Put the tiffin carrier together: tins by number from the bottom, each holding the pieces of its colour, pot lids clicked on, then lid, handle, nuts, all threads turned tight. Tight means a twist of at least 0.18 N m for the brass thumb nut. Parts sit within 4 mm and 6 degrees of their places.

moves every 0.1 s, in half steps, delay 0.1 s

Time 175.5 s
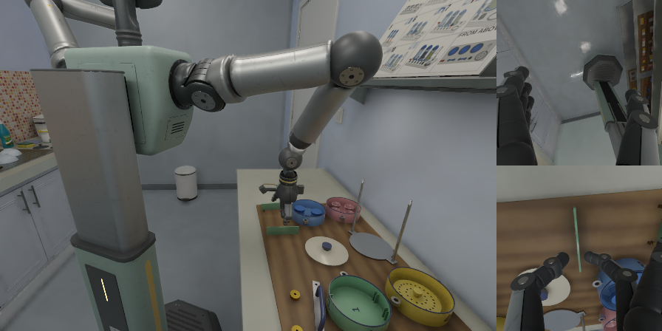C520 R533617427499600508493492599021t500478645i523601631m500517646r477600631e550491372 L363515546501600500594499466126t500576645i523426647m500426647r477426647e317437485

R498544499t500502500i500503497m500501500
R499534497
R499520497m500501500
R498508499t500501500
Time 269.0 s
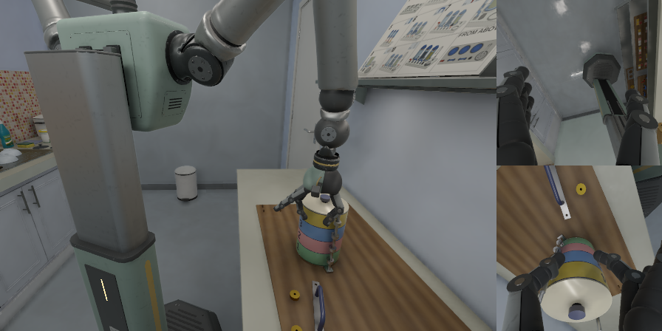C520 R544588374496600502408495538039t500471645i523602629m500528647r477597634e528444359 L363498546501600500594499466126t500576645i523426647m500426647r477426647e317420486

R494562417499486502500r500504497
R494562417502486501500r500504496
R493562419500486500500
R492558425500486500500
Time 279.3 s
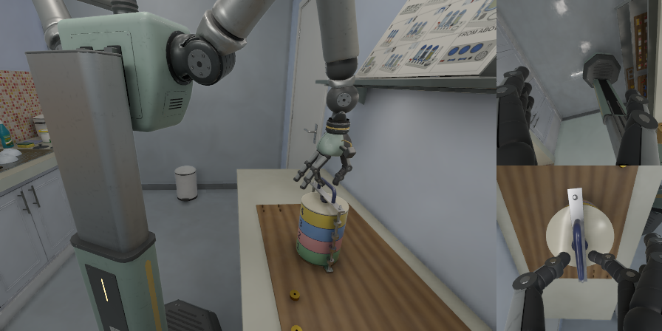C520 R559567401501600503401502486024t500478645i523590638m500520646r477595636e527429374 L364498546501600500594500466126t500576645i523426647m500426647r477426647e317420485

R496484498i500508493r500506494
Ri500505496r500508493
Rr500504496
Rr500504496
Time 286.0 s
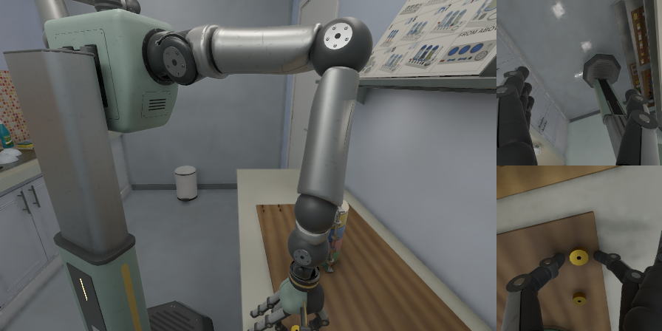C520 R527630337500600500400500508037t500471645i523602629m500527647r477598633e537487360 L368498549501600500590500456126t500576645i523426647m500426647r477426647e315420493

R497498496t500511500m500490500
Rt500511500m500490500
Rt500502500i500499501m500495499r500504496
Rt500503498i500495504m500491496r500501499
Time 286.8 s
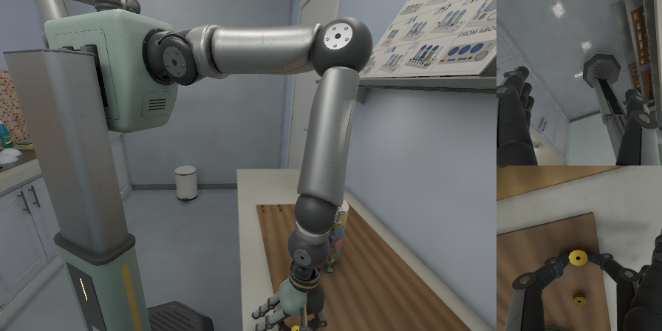C520 R527630336500600500400500508021t500478645i523597634m500518646r477593637e537487360 L368498549501600500590500456126t500576645i523426647m500426647r477426647e315420493

Ri500493505
hold
R498496499t500504499i500498501m500494498r500502498
R499478502t500503499m500495499r500506496
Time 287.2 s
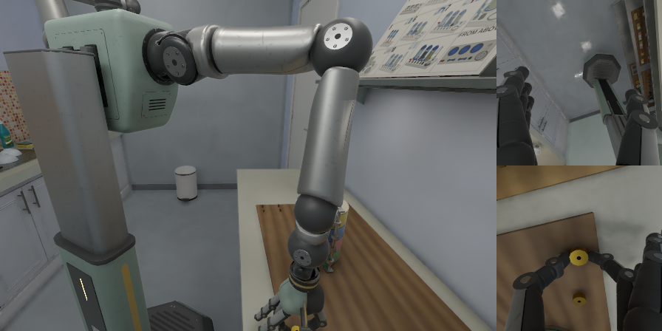C520 R527630336500600500400500508021t500479645i523590639m500518646r477587641e537487360 L368498549501600500590500456126t500576645i523426647m500426647r477426647e315420493

R502458505500496500500r500507495e495456496
R512440521500484500500r500508494e494430499
R522426537500470500500e485412495
R529422550500462500500
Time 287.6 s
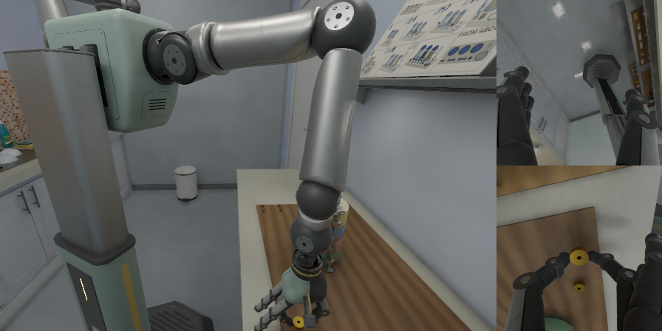C520 R529622339500600500400500502022t500479645i523590639m500519647r477591639e536477359 L368498549501600500590500456126t500576645i523426647m500426647r477426647e315420493

R530426557501460498500
R533426556500458500500t500504499m500493498r500505496
R535428557500458500500m500492498
R535428557500458500500t500505498i500499500m500491497r500504497
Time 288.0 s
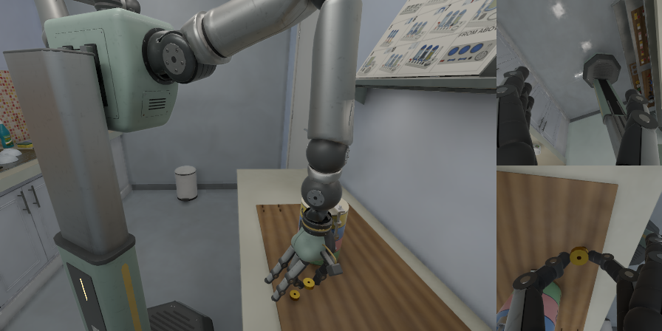C520 R537604352500600500405500468022t500479645i523590639m500519647r477591639e530454360 L368498549501600500590500456126t500576645i523426647m500426647r477426647e315420493

R534428559500458500500t500506498i500498501m500490497r500502498
R533428556500458500500t500507498i500496502m500489496r500501499
R535428557500458500500i500493504r500499500
R536428560500458500500i500493504
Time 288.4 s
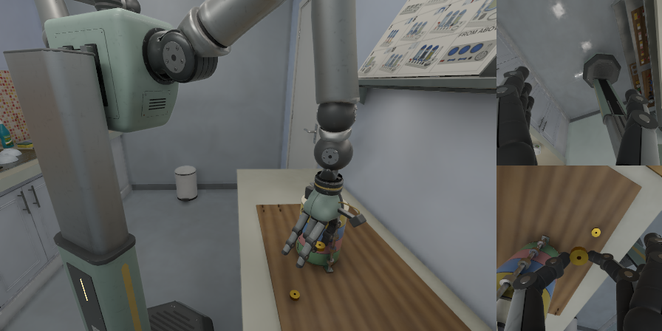C520 R544590364500600499418500443021t500479645i523588640m500518647r477589640e527443364 L368498549501600500590500456126t500576645i523426647m500426647r477426647e315420493

R536432560502462501500i500493503r500502499
R541438558502468501500
R544446555500476500500i500496502r500503498
R539458543500486500500
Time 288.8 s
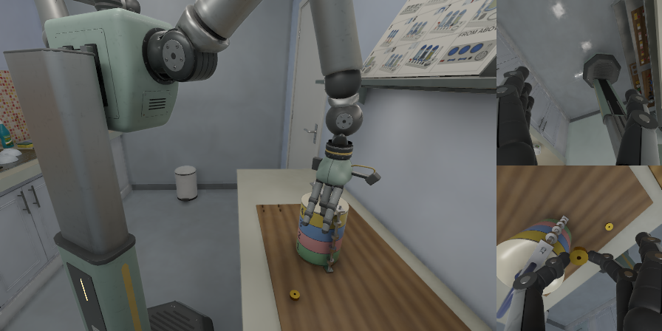C520 R554574379500600500440500420021t500479645i523579644m500518647r477588641e522431373 L368498549501600500590500456126t500576645i523426647m500426647r477426647e315420493

R529472527501492498500t500506498i500499501m500491497
R514486513t500504499i500503498m500494498r500504497
Rt500503499i500507496r500506495
Ri500509495r500508495
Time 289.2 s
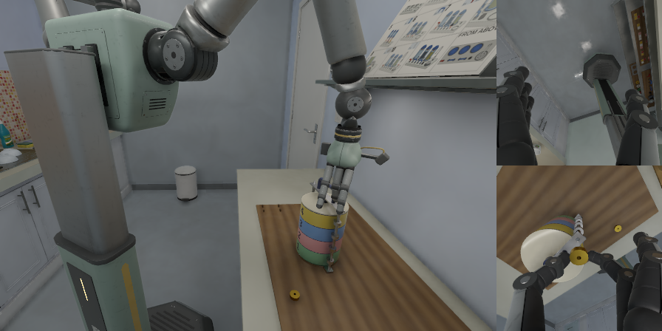C520 R559569385500600500444500417021t500479645i523579644m500518647r477587641e521430374 L368498549501600500590500456126t500576645i523426647m500426647r477426647e315420493

Ri500508496r500508494
R499500497
R505510494t500504499i500504498m500494498
R512520490
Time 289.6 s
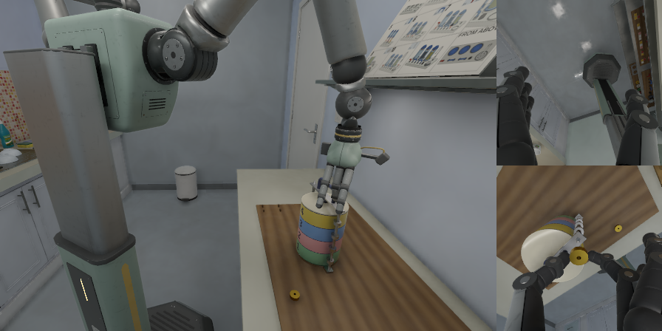C520 R559569384501600500444500417022t500479645i523588640m500518647r477590639e522431374 L368498549501600500590499456126t500576645i523426647m500426647r477426647e315420493

R509520491
R503516495
R497514496
R496510498
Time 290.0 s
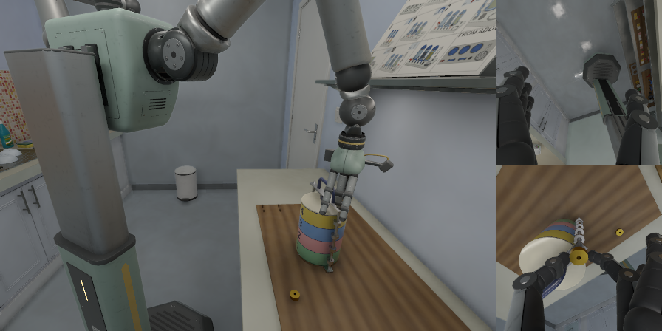C520 R561574383500600500444500417022t500479645i523590639m500518647r477590639e525434373 L368498549501600500590500456126t500576645i523426647m500426647r477426647e315420493

hold
R496500498
hold
hold
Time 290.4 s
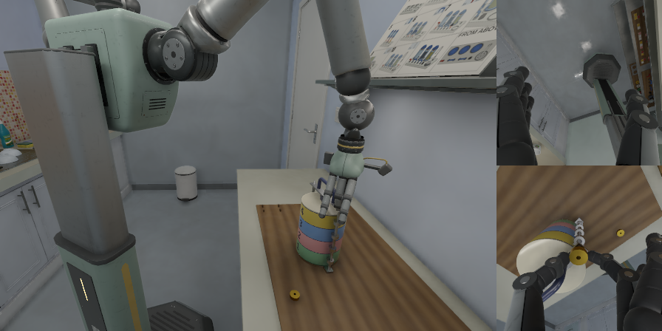C520 R561575383501600500444500417022t500478645i523590639m500518647r477590639e525435373 L368498549501600500590500456126t500576645i523426647m500426647r477426647e315420493

R496498498500502500500t500502499m500497499r500503498
R496498498500510500500t500501500m500500501r500501500
R498498499500544500500t500501500m500499500
R498498499502578501500t500501500
R496498498502594501500m500499500r500499501
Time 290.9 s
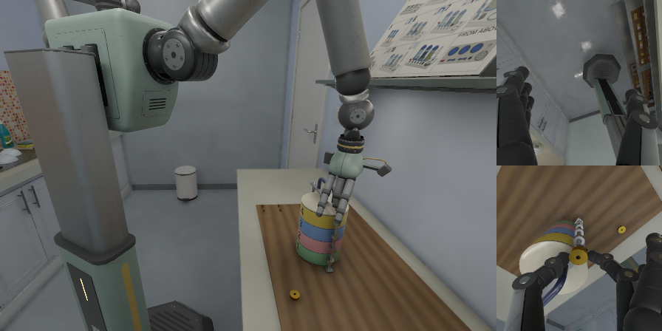C520 R561575383500600500432500427023t500478645i523590639m500518647r477591639e525435372 L368498549501600500590500456126t500576645i523426647m500426647r477426647e315420493

R496498498500596500500r500498502
R498498499500596500500m500499500r500498501
R497498501500598500500m500499499r500500499
R497498501500598500500t500502499r500502499
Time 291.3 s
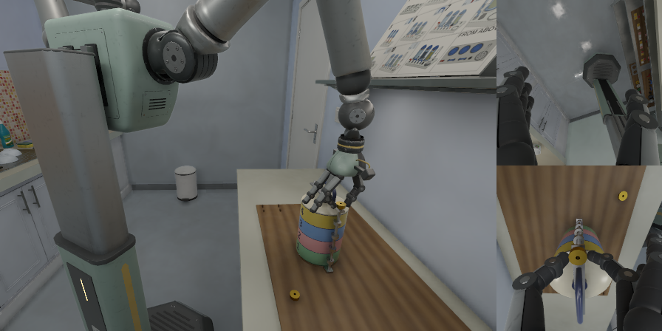C520 R561575383500600500400500490023t500478645i523590639m500518647r477589640e524438366 L368498549501600500590500456126t500576645i523426647m500426647r477426647e315420493

R498498499502598501500
R496498498503598499500t500503499
R496498498500592500500
R496498498500556500500
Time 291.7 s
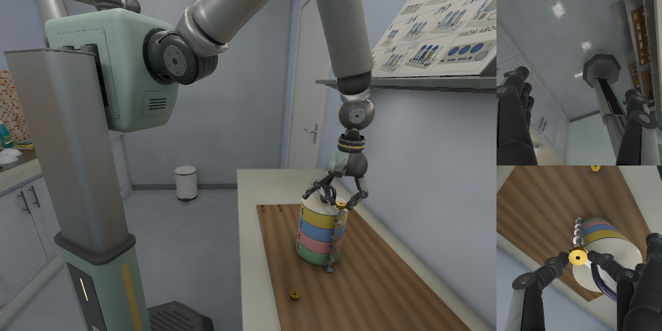C520 R561575383501600500426500567023t500478645i523590639m500518646r477589640e522441359 L368498549501600500590500456126t500576645i523426647m500426647r477426647e315420493

hold
R497498501500502500500
Rt500503499
Rt500501499m500501500
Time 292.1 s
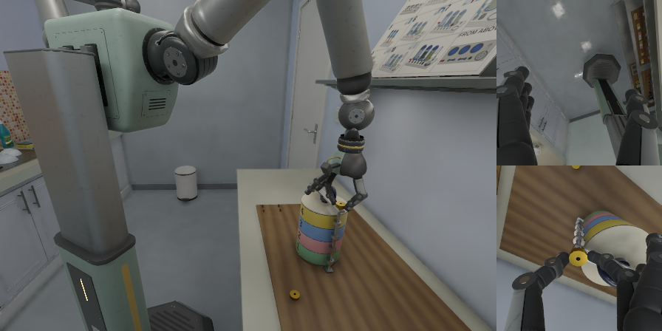C520 R561575383500600500438500578022t500478645i523590639m500518646r477589640e522442359 L368498549501600500590500456126t500576645i523426647m500426647r477426647e315420493

R496498500500498500500t500500499m500502500
R496496500500496500500m500503500
Rt500499500m500502500
hold
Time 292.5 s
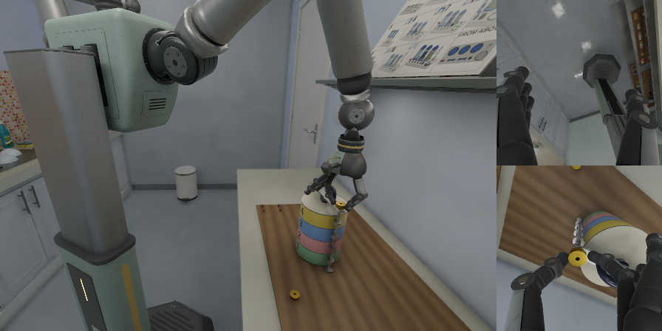C520 R561575384500600500437500577026t500477645i523590639m500520646r477589640e522442359 L368498549501600500590500456126t500576645i523426647m500426647r477426647e315420493

R498494499
R498490499
R496480498
R496474498
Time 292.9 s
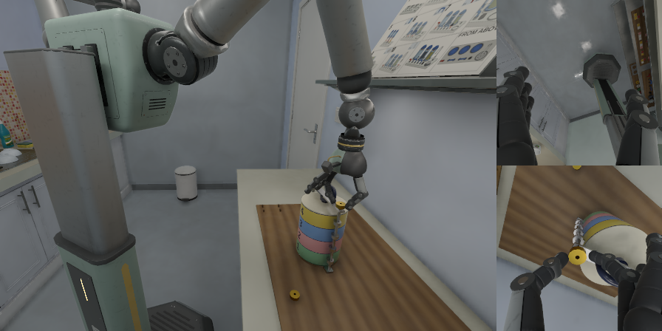C520 R561574384500600500436500577027t500476645i523590639m500521646r477589640e521440359 L368498549501600500590500456126t500576645i523426647m500426647r477426647e315420493

R496480498i500504497m500501500r500506496
Ri500508494
Ri500509493r500511492
Ri500508494
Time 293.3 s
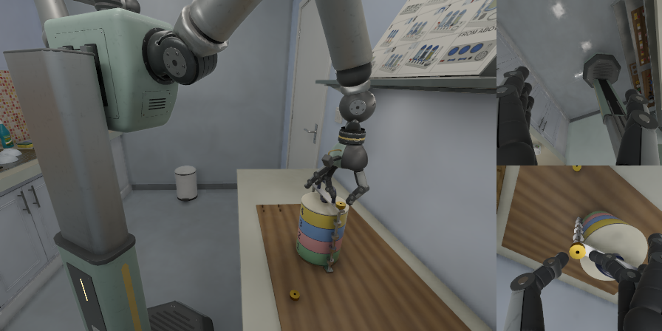C520 R561571384500600500437500577027t500476645i523593636m500521647r477592638e520439359 L368498549501600500590500456126t500576645i523426647m500426647r477426647e315420493

Ri500506496r500508494
Rr500505496
R499498497i500501499r500503497
R501498498i500501499
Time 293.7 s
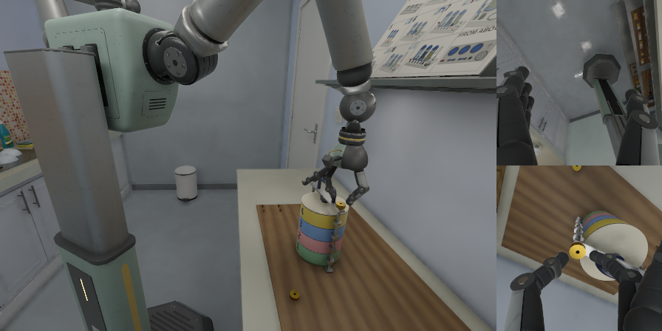C520 R561571384500600500437500577028t500476645i523601630m500522647r477601630e520439359 L368498549501600500590500456126t500576645i523426647m500426647r477426647e315420493

R501498498
hold
hold
hold
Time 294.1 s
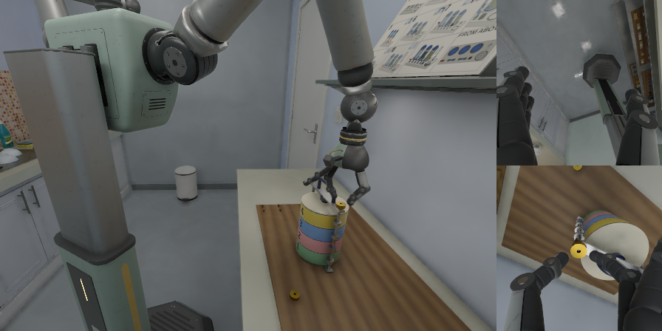C520 R562571383500600500437500577028t500476645i523601631m500522647r477602629e520439359 L368498549501600500590500456126t500576645i523426647m500426647r477426647e315420493

R498498499500454500500t500503500m500497500
R496498498500408500500t500505500m500495500
R496498498500392500500
R496498498500390500500t500505500m500495500
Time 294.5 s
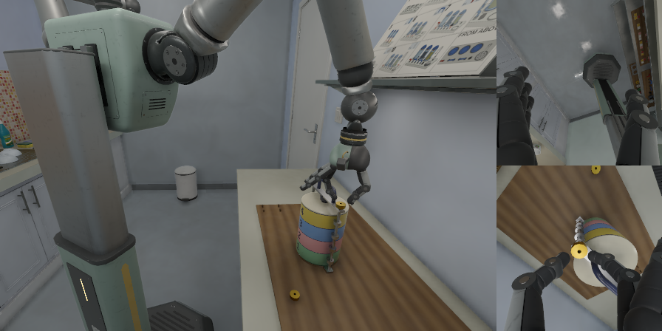C520 R562571383500600500410500543022t500479645i523601631m500519647r477602629e521437361 L368498549501600500590500456126t500576645i523426647m500426647r477426647e315420493

R497498496501390498500t500502500m500499500
R497498496501392498500t500507498i500500499m500489496r500498502e506484534
R497500496500392500500t500501500i500502498m500499500r500501500
R498498499498392499500t500502499i500502498m500497499r500501500
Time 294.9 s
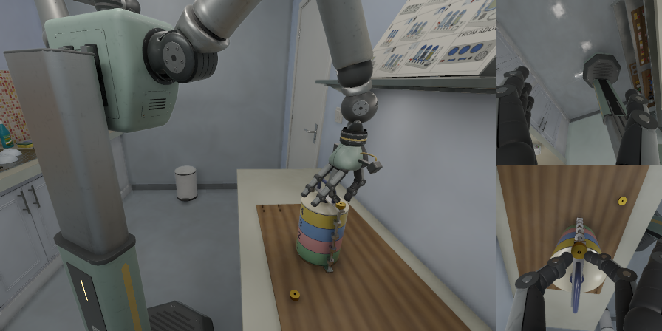C520 R562571383500600500408500462011t500483644i523600632m500512645r477602630e522434368 L368498549501600500590500456126t500576645i523426647m500426647r477426647e315420493

R498498499499392497500t500508497i500501499m500489496r500497503
R498500499500398500500t500499500i500503497m500501500r500499500
R499508497500438500500t500504499i500501499m500494498r500499501
R499514497500484500500t500497502i500504496m500508503r500502498
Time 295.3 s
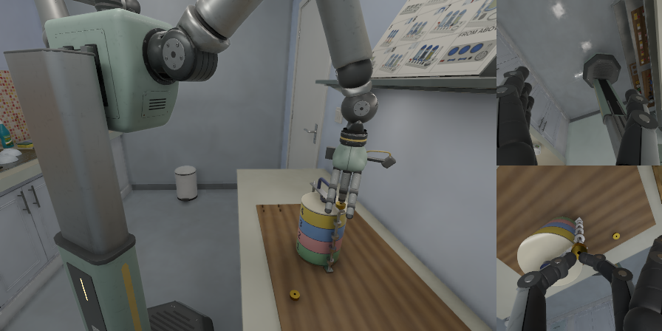C520 R562572383500600500462500408004t500486643i523599633m500508644r477601631e524432376 L368498549501600500590500456126t500576645i523426647m500426647r477426647e315420493

R496512498502544501500i500503497
R496504500503588499500i500503498m500507503
R496504500500608500500t500497502m500508504r500502498
R496504500499610502500i500504496m500508504
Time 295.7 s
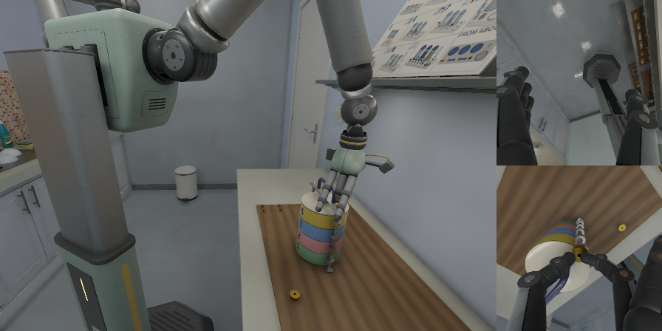C520 R562573383501600500428501431006t500485644i523599632m500509644r477600631e524434372 L368498549501600500590499456126t500576645i523426647m500426647r477426647e315420493

R496504500502614501500t500498501m500510504
R496504500502614501500m500511504
R495504502502612501500m500511505
R496504503502612501500t500500499m500512505
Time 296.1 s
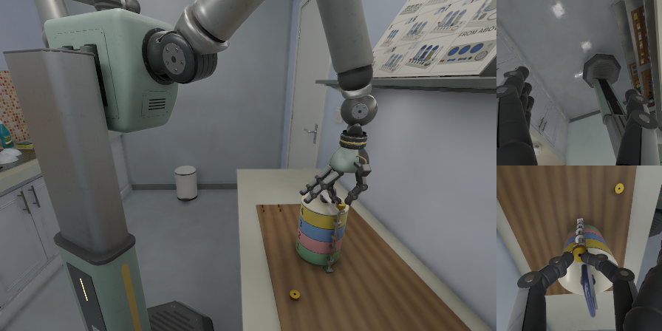C520 R562572383500600500402500518009t500483645i523602629m500510644r477601631e522437363 L368498549501600500590499456126t500576645i523426647m500426647r477426647e315420493

R496504503502612501500m500513505
R496504503502604501500m500514505
R496496503500566500500m500514505
R496490503500516500500m500515505
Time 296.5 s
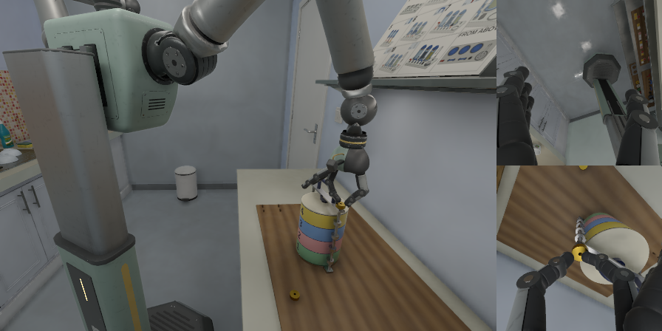C520 R562572383501600500436500577012t500484644i523602629m500514646r477601631e521440358 L368498549501600500590500456126t500576645i523426647m500426647r477426647e315420493

R497492501500458500500m500512504
R497494496500414500500m500497499e505482527
R497496496500396500500m500491497
R496498498500390500500
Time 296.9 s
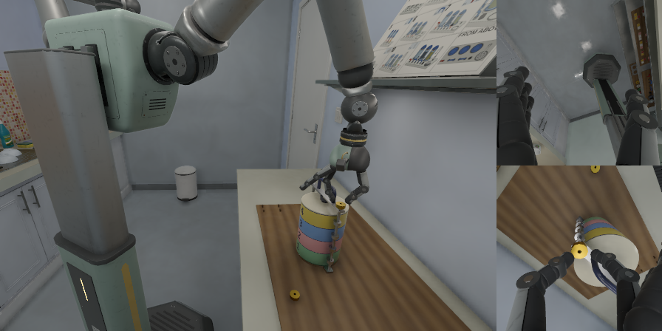C520 R562571383500600500406500533018t500484644i523602629m500520649r477601631e521437363 L368498549501600500590500456126t500576645i523426647m500426647r477426647e315420493

R496498498498392499500
R497498496499392497500
R499498497501390498500
R498498499500388500500t500500501m500499500
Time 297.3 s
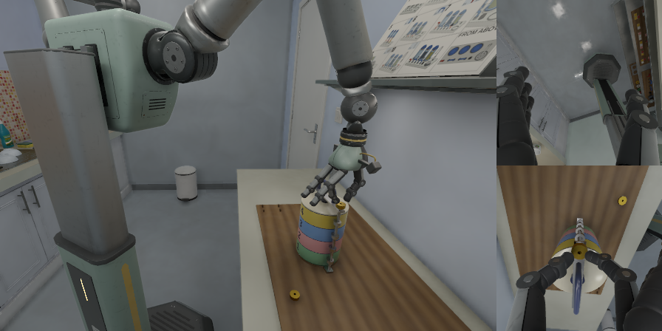C520 R562571383500600500407500462014t500484644i523602629m500515647r477601631e522434368 L368498549501600500590500456126t500576645i523426647m500426647r477426647e315420493

R498498499500390500500
R498500499500398500500
R496508498500436500500
R496514498501488498500
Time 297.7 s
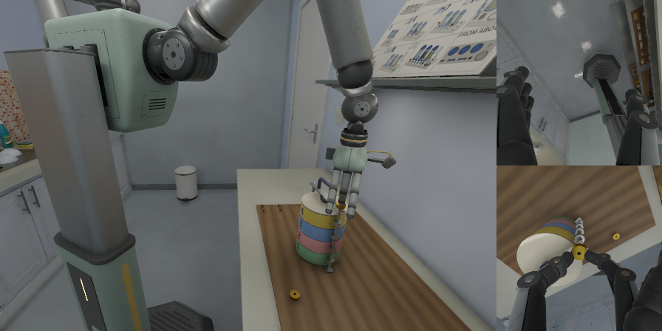C520 R562572383500600500462500407013t500483645i523602629m500515647r477601631e524432375 L368498549501600500590500456126t500576645i523426647m500426647r477426647e315420493

R498510499501544498500
R498504499500588500500
R498504499502608501500
R497504501502612501500
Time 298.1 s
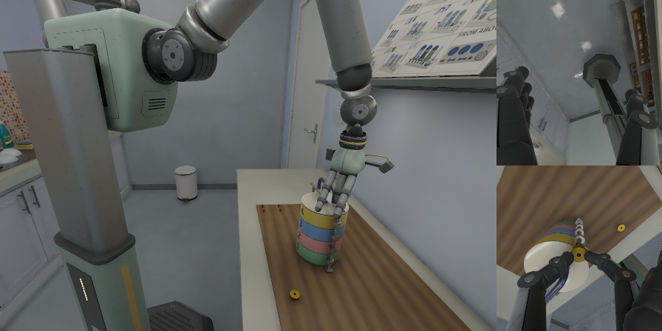C520 R562573383500600500427500431013t500483645i523602629m500514646r477601631e524434372 L368498549501600500590499456126t500576645i523426647m500426647r477426647e315420493

R497504501502612501500t500501499
R499504502500612500500
R499504502500614500500
R499504502502614501500e498516477
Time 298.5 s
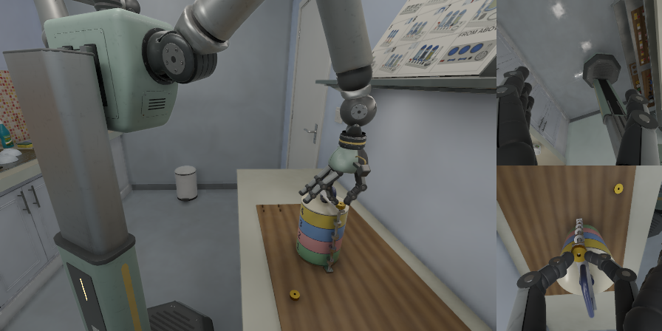C520 R561573383500600500402500519013t500484645i523602629m500515646r477601630e522438363 L368498549501600500590499456126t500576645i523426647m500426647r477426647e315420493

R500504500502612501500
R502502501500604500500
R500502500500566500500
R501502498500526500500
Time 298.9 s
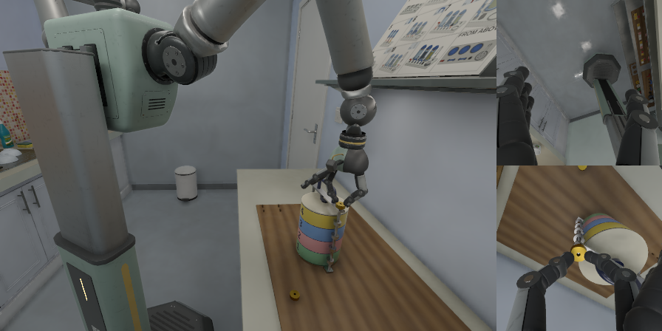C520 R562573384500600500436500577013t500484644i523602629m500515647r477601630e521440359 L368498549501600500590499456126t500576645i523426647m500426647r477426647e315420493

hold
R498502499t500500501
hold
R498494499
R499488497500494500500
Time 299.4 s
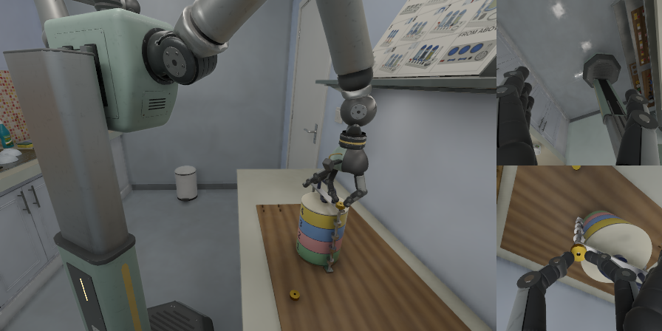C520 R562573384500600500437500578013t500484645i523602629m500515647r477601630e521440359 L368498549501600500590499456126t500576645i523426647m500426647r477426647e315420493

R499490497500454500500
R496494498501412498500
R496498498501394498500
R496498498498392499500
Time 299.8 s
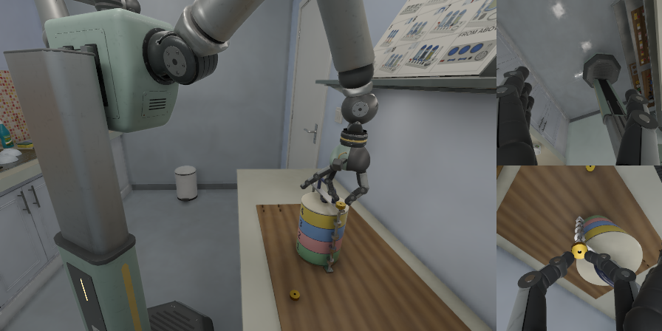C520 R562571383500600500415500552013t500484645i523602629m500515647r477601630e521438361 L368498549501600500590500456126t500576645i523426647m500426647r477426647e315420493

R496498498498390499500
R496498498500392500500
R499498497500392500500
R499498497501388498500
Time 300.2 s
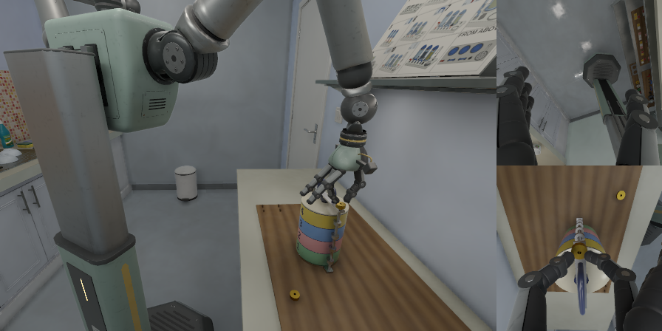C520 R562571383500600500404500473013t500484645i523602629m500515647r477601630e522435368 L368498549501600500590500456126t500576645i523426647m500426647r477426647e315420493

R498498499501390498500
R496500498500400500500
R496508498500438500500
R498514499501486498500
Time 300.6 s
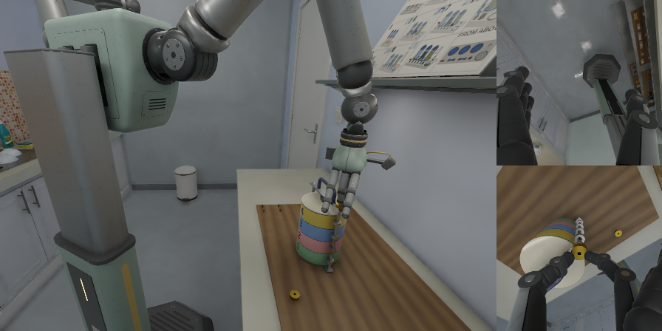C520 R562571383500600500454500411013t500484645i523602629m500515647r477601630e524432374 L368498549501600500590500456126t500576645i523426647m500426647r477426647e315420493

R498510499500544500500
R498508499500588500500
R498508499502606501500
R498508499502612501500
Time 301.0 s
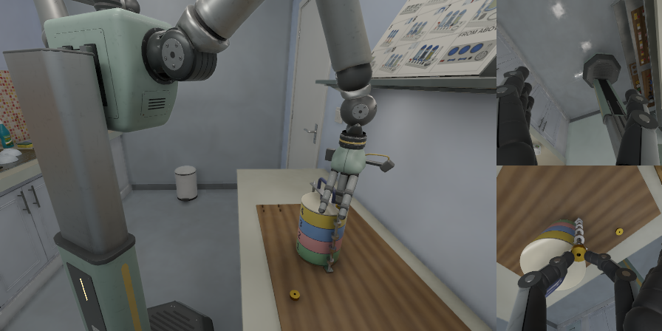C520 R562573383500600500428500431012t500484645i523602629m500514646r477601630e524435370 L367498549501600500590499456126t500576645i523426647m500426647r477426647e315420493

R500506500502614501500t500500499
R500506500500612500500
R499506502500612500500e498518477
R499506502502610501500
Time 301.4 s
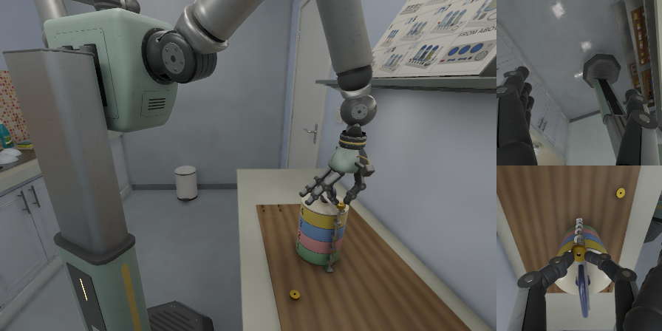C520 R561573383500600500400500508013t500484645i523602629m500515646r477601630e522438364 L368498549501600500590499456126t500576645i523426647m500426647r477426647e315420493

R502506501502614501500
R502504501500604500500
R501496498500564500500t500501500i500500501m500498500r500501499
R501490498500518500500t500505499i500497503m500493498r500499501
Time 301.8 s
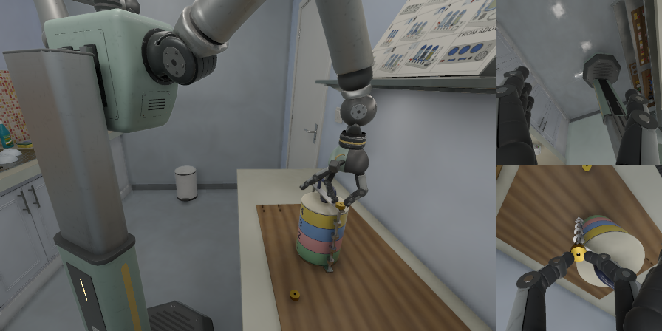C520 R561573383500600500430500571012t500484644i523602629m500514646r477601630e521440360 L368498549501600500590499456126t500576645i523426647m500426647r477426647e315420493

R499490497501460498500t500507498i500494505m500489496r500495504
R496494498499414497500t500499501i500501500m500501501r500503498
R495496497498396499500m500506502r500503497
R496498498500390500500
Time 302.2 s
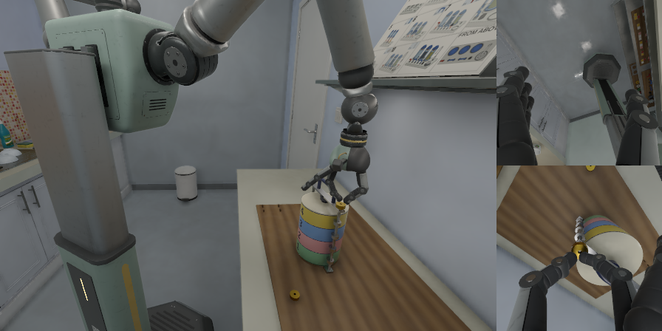C520 R562572383500600500415500552001t500488643i523599632m500507644r477598633e521438361 L368498549501600500590500456126t500576645i523426647m500426647r477426647e315420493

R498498499500392500500
R499498497500392500500
R497500496501390498500
R497500496501390498500
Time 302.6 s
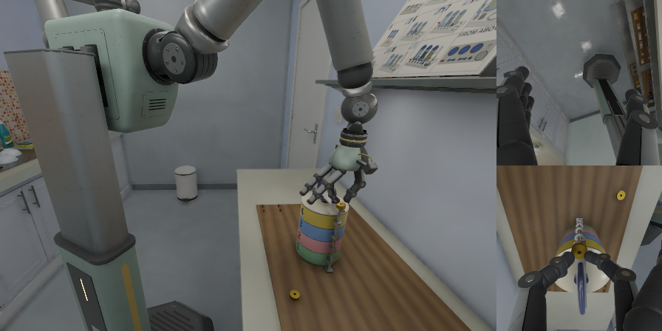C520 R562571383499600500404499472012t500485645i523602629m500514647r477602629e522435367 L368498549501600500590500456126t500576645i523426647m500426647r477426647e315420493

R496498498498390499500
R498498499498398499500e510490538
R498506499500436500500
R498514499503486499500
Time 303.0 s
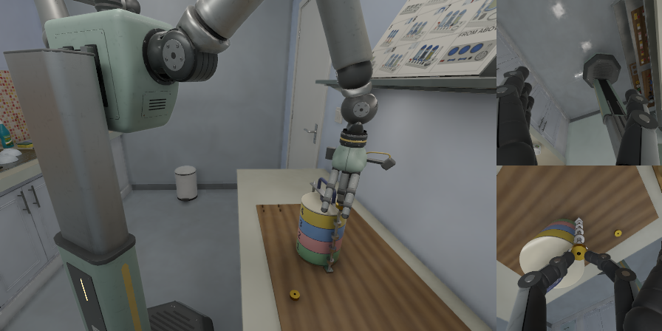C520 R562572383500600499454499411012t500484645i523602629m500515647r477602629e524432375 L368498549501600500590500456126t500576645i523426647m500426647r477426647e315420493

R498512499503544499500
R497506501500588500500
R498506499500606500500
R497506501502612501500
